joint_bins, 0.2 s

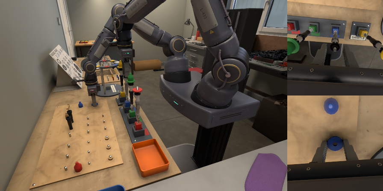R joints 5 57 -4 83 -25 40 13, 544 -242 779, 0 0 -100, 0 -100 0, 37. L joints -46 44 1 91 -17 61 57, 375 -104 987, 0 0 -100, -1 -100 0, 38. Torso joints 525. Base. Camera 531 612 1230, -29 -84 -45, -94 33 0

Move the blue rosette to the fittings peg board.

128 128 128 128 128 128 128 78 128 130 128 130 127 124 128 87 128 128 128 128
